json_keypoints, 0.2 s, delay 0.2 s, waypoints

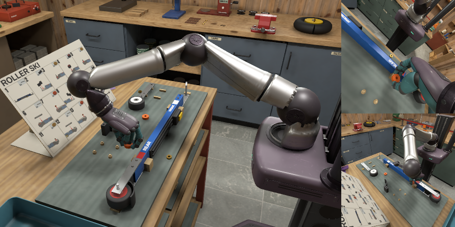R 535 157 93, 0 0 -100, -98 -18 0, 20, tips 15 29 124, 24 63 125, 7 64 125, -10 42 56, -22 42 51. Base. Camera 176 784 676, 27 -79 -55, -94 -33 1
{"arm": {"points": [534.8, 157.4, 212.7, 554.4, 160.8, 92.8, 515.4, 153.6, 92.7], "thumb": [15.5, 29.0, 124.0], "index": [24.4, 63.2, 125.3], "middle": [6.8, 64.0, 125.2], "ring": [-9.9, 42.2, 55.9], "little": [-22.1, 42.3, 50.9]}, "base": [0.0, 0.0, 0.000]}

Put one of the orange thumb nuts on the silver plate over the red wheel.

{"arm": {"points": [502.1, 266.8, 238.0, 513.0, 272.3, 118.0, 490.7, 261.1, 118.1], "thumb": [16.2, 43.1, 119.9], "index": [23.2, 56.8, 123.6], "middle": [6.3, 56.2, 122.2], "ring": [-10.0, 42.4, 55.8], "little": [-21.8, 42.3, 50.8]}, "base": [-0.1, 0.2, 0.000]}
